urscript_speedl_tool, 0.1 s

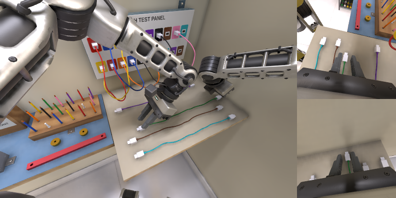R 325 350 387, 61 74 28, 42 -1 -91, 26. L -18 350 231, -57 79 -25, -40 0 91, 26. Base. Head 9 46. Camera 396, 0 71 70, 100 0 0

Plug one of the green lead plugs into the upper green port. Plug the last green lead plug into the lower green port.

speedl(in_tool([-0.024, 0.000, 0.027, 0.00, 0.00, 0.00]), a=5) # right
rq_move(195) # right
speedl(in_tool([-0.025, 0.001, 0.029, 0.04, 0.00, -0.04]), a=5) # left
rq_move(195) # left
set_base([0.000, 0.000, 0.00])
set_head([0.00, 0.00])
